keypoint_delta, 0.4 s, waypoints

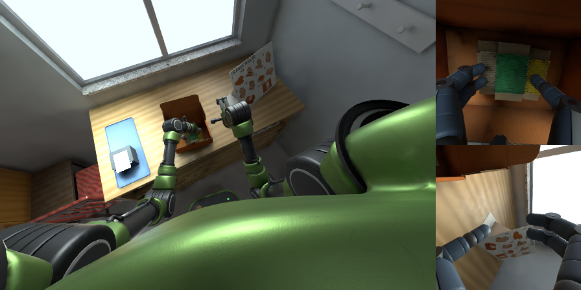R 14 594 474, -31 45 84, -16 -89 42, 48, tips 0 -33 129, 12 32 131, -12 32 131. L -168 819 440, -8 97 22, 94 0 34, 66, tips 0 43 146, 12 -41 146, -12 -40 147. Base. Camera 1645, 0 91 41, 100 0 0

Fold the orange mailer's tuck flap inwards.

R370487500502502497502512497t500500500i500500500m500500500 L464444443530464555519492568t500499500i500500500m500500500 B500500500
